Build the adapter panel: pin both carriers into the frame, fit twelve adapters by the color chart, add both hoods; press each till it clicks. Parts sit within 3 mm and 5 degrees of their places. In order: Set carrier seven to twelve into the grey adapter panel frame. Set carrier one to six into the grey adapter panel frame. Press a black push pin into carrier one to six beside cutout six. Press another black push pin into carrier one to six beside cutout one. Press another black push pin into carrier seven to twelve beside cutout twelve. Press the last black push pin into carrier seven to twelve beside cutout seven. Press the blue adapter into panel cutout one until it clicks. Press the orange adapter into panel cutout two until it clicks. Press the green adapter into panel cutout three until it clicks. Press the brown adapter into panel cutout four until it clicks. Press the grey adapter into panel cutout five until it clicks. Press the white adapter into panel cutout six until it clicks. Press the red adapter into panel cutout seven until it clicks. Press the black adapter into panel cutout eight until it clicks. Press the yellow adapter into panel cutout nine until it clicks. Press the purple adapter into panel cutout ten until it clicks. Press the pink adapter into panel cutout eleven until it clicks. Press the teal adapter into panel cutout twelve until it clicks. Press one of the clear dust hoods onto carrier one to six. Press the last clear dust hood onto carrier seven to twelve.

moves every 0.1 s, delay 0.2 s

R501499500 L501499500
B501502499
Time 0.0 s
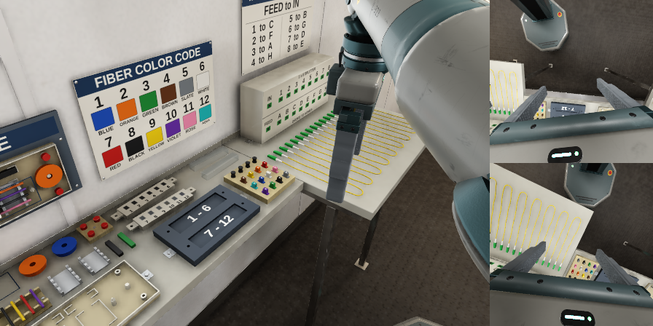C534 R569598455500600500458500409128e624530520 L541579362500600500459500409128e544524278

B503508497
B506516495
L500500498 B509525492
B511532489
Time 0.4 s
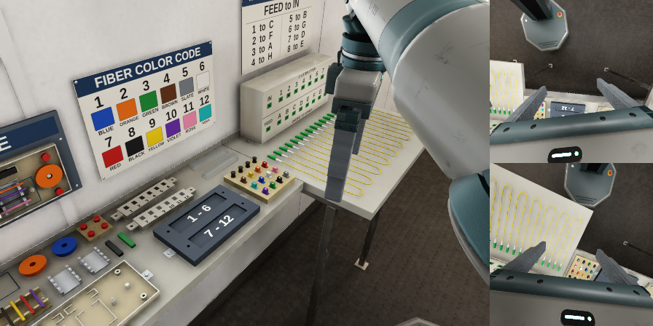C534 R568598455500600500458500409128e623530518 L539579361500600500458500409128e541524277

B514540487
B517546485
B520552483
B521557480
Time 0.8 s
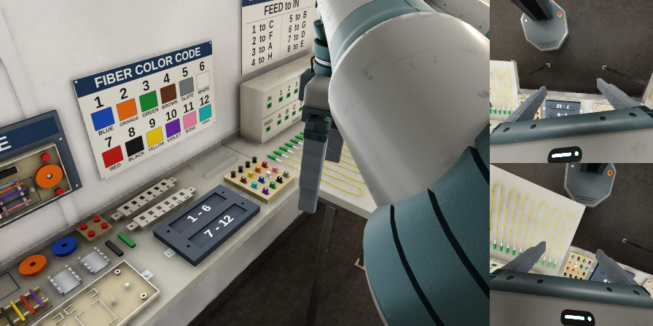C534 R559598446500600500455500411128e616530508 L527579353500600500455500411128e525524269

B523561479
B524565478
B525567478
B525568477
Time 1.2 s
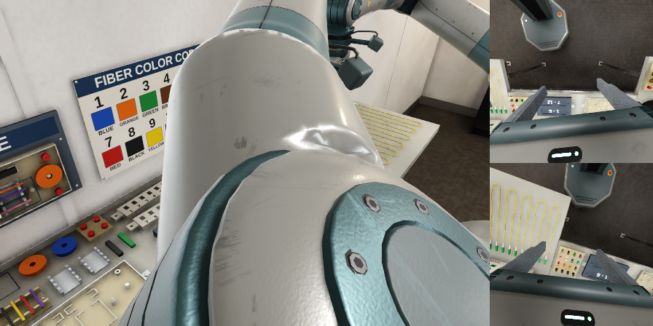C534 R546598435500600500450500413128e609530497 L509579345500600500450500413128e507524262

B526568477
B525568477
B525567477
B524564478
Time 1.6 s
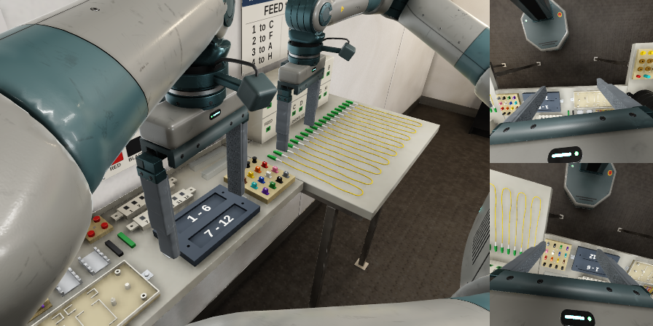C534 R529598422500600500444500417128e595530479 L486579334500600500444500417128e478524252

B522561480
B520556482
B519550483
B517544485
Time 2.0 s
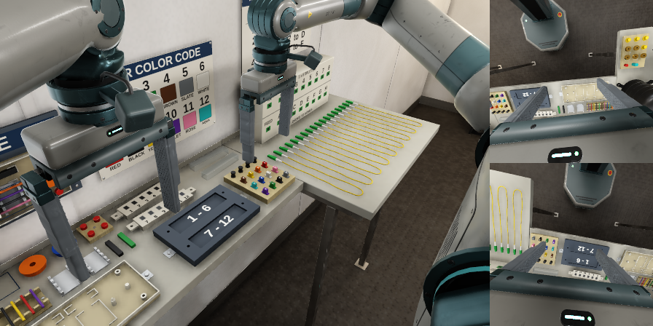C534 R510598410500600500439500421128e578530460 L461580325500600500439500421128e444524243

B514538487
B511531489
B508523492
R503499500 B505514495
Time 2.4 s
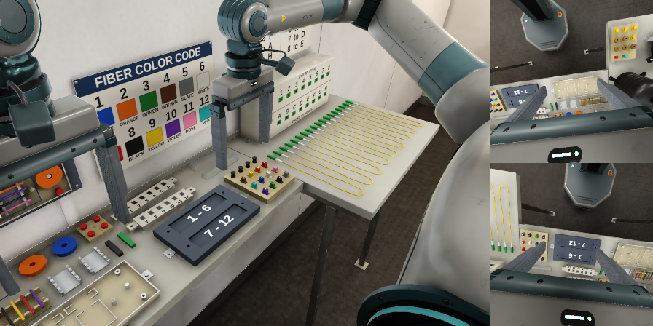C534 R500598404500600500436500423128e571530453 L448579321500600500436500423128e430524240

B502506498
hold
hold
hold
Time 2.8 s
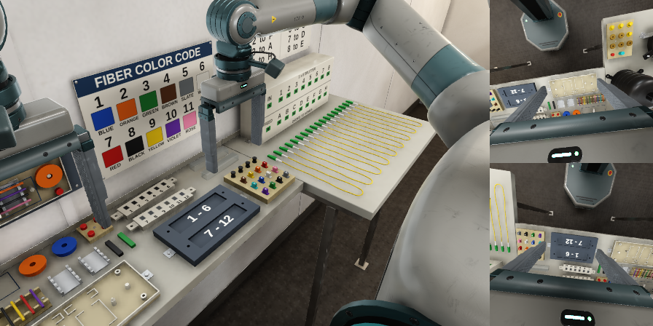C534 R497598402500600500435500424128e568530450 L444579320500600500435500424128e423524239

hold
hold
hold
hold
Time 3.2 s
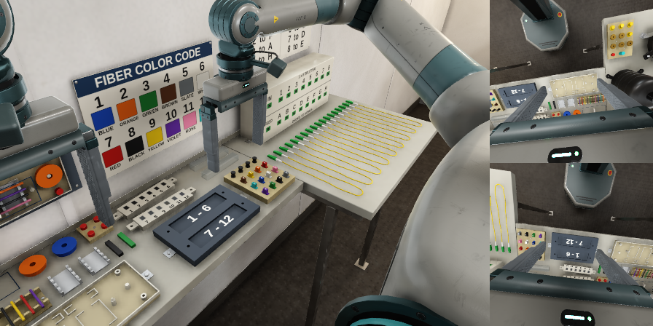C534 R497598403500600500435500424128e567530450 L444579320500600500435500424128e423524239

hold
R497503502500504500500
R492508504500509500460
R485515506500515500460
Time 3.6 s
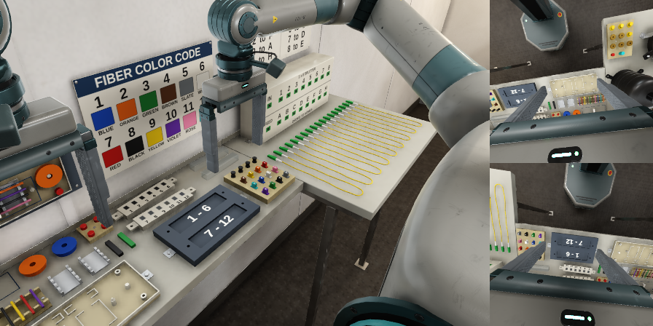C534 R497598403500600500434500425128e567530450 L444579320500600500435500424128e423524239

R480519508500519500460
R478521509500521500474
R477521510500522501500
R477521510500523501500
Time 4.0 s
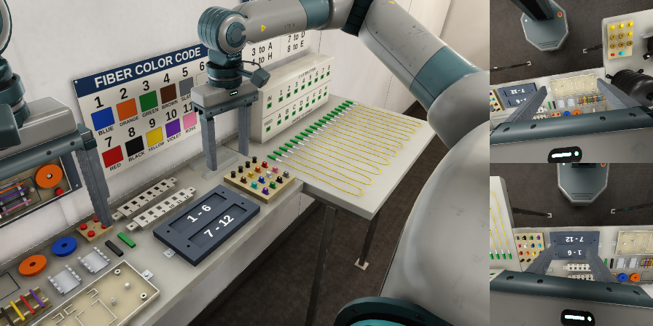C534 R491603405501600500422500437063e564532449 L444579320500600500435500424128e423524239

R477522510501523501500e481509495
R477522510501523501500e482508495
R477522509501522500500
R477522510500523500500
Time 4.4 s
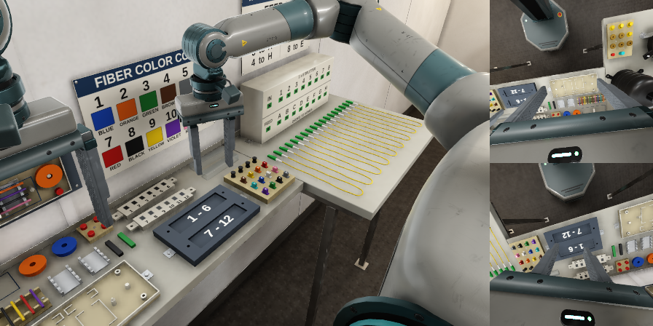C534 R482612409500600500407500463062e557536448 L444579320500600500435500424128e423524239

R476521510500523501500
R477522511500523501500
R477522510500522501500
R477521510500522501500
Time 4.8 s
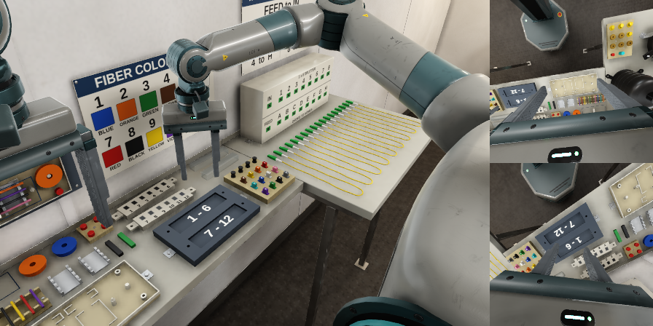C534 R474618412501600500401501487062e552539446 L444579320500600500435500424128e423524239

R477521509501522501500
R477521510501523501500
R477522510501523501500
R477522510500523500500
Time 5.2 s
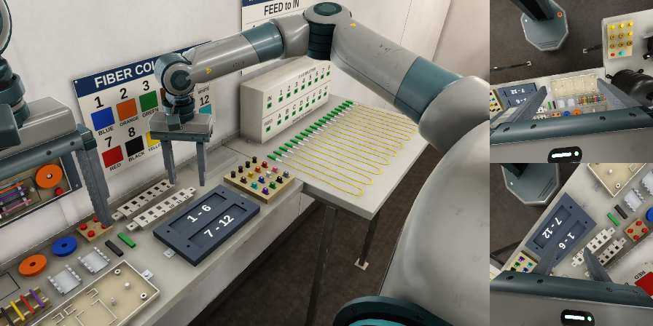C534 R466626415500600500401500513062e546543444 L444579320500600500435500424128e423524239

R476522510500522500500e478514488
R477522510500522501500
R477522510501522501500
R478524510501522501500
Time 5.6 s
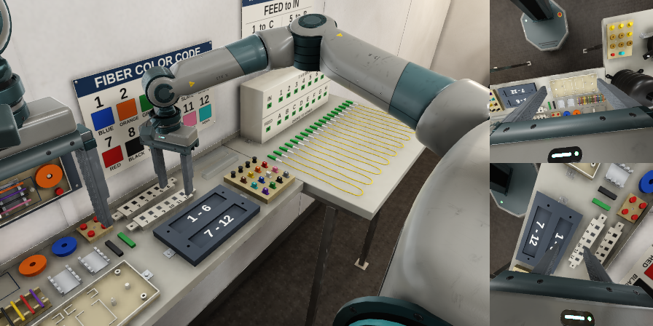C534 R457634419501600499408501540062e539549441 L444579320500600500435500424128e423524239

R479527509500521501500
R484528507500516501500
R491527504
R497518501
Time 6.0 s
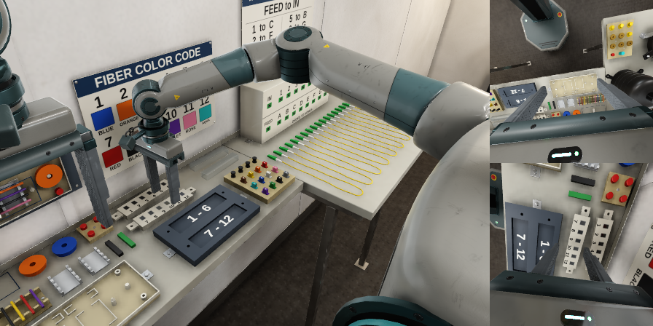C534 R449643422500600500421501562062e532554437 L444579320500600500435500424128e423524239

R500509500501501501500
hold
hold
R502499500500500500500
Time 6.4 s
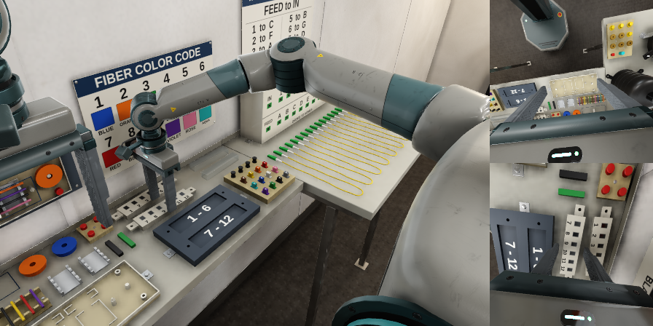C534 R447649422500600500425500566062e529559435 L444579320500600500435500424128e423524239

R502500500
R502504501
R502508501
R502510501
R502509500
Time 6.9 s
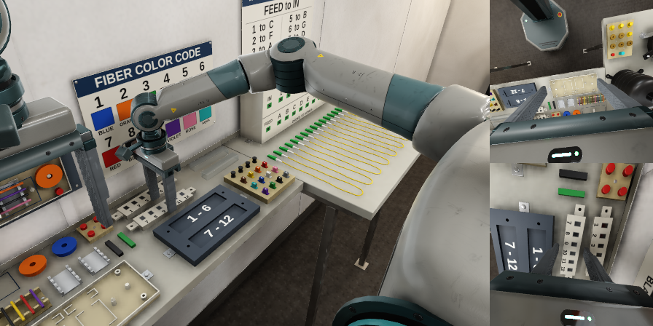C534 R447650422500600500425500566062e529559435 L444579320500600500435500424128e423524239

hold
R502502500
hold
R502499500500500500460
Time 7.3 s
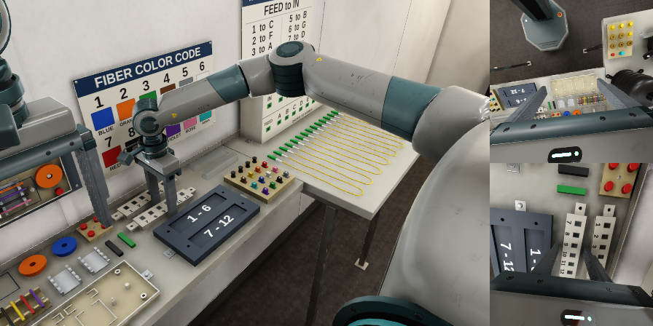C534 R447653423500600500425500566062e529561435 L444579320500600500435500424128e423524239

R501499500500500500460
R501499500500500500460
R501499499500500500490
R502492499500500500490
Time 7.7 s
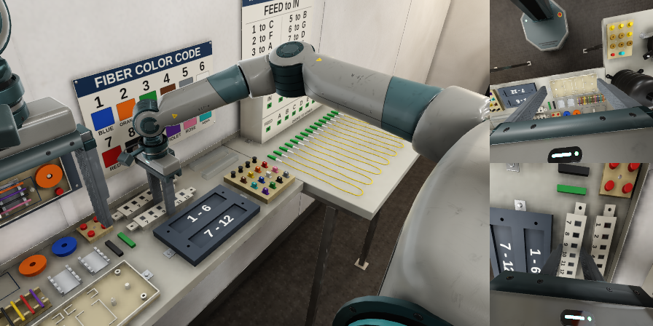C534 R448653423500600500425500566043e529561435 L444579320500600500435500424128e423524239

R502480500500500500490
R509471497
R521471491
R536478484500499500500
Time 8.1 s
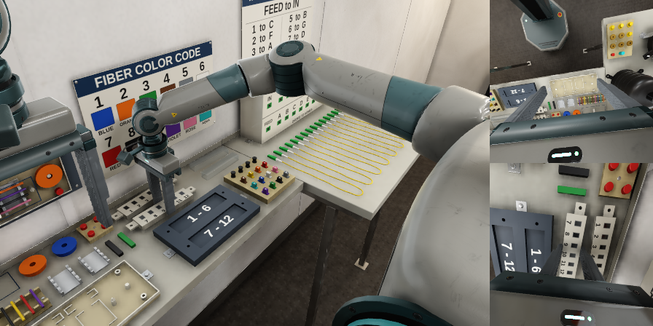C534 R447650423500600500425500566044e530558436 L444579320500600500435500424128e423524239

R547487479e529483519
R554494476499498500500e533484520
R557499474
R557499474
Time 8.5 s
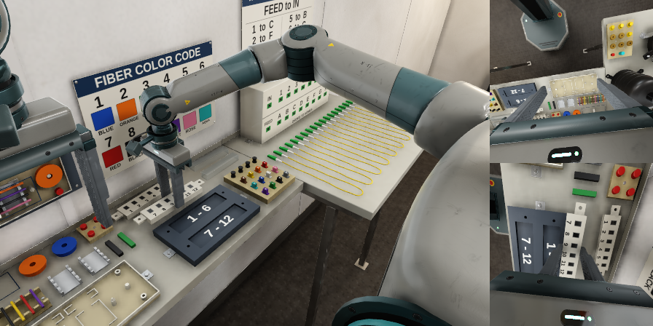C534 R459643417499600501424499565044e540551442 L444579320500600500435500424128e423524239

R557500474499499499500
R549502478
R537507483
R522509490
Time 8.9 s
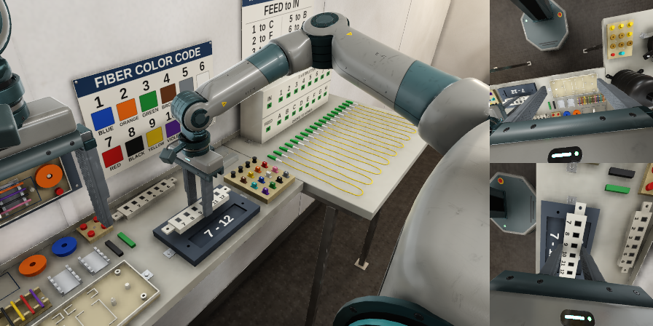C534 R476643410499600500423499564044e548549447 L444579320500600500435500424128e423524239

hold
R504502498
R502499499500499500500
hold
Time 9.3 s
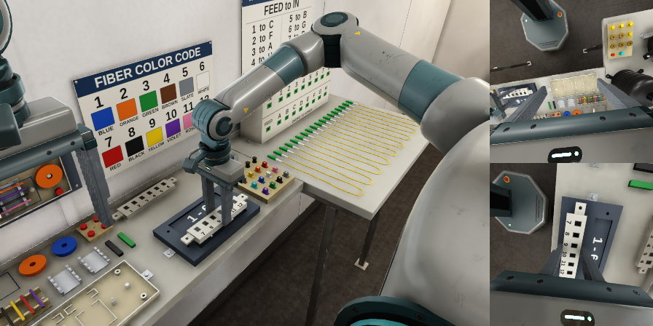C534 R485646405500600500423500564044e553549449 L444579320500600500435500424128e423524239

hold
R501499500
hold
R501500500
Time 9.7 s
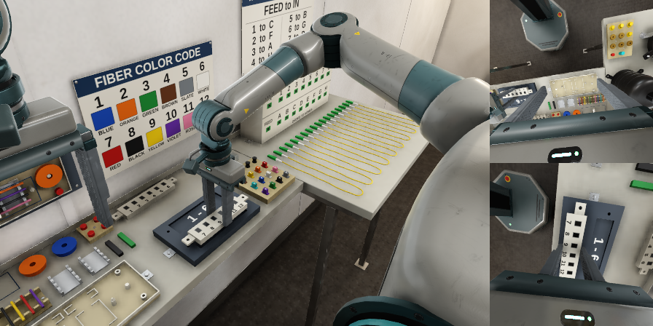C534 R486646405500600500423500563044e553549449 L444579320500600500435500424128e423524239

R501503500
R501507500
R501509500
R501509500
R501507500
